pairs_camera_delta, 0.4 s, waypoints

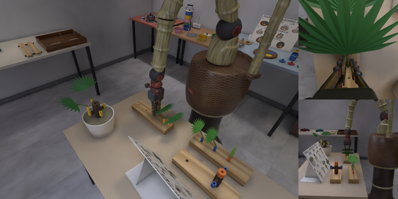R 39 80 1078, -1 77 64, -73 43 -53, 12. Camera 827, 0 -77 -64

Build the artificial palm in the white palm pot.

position x=-28 y=-49 z=-54 rotation rx=+0.0 ry=+0.0 rz=+0.0 grip=-5
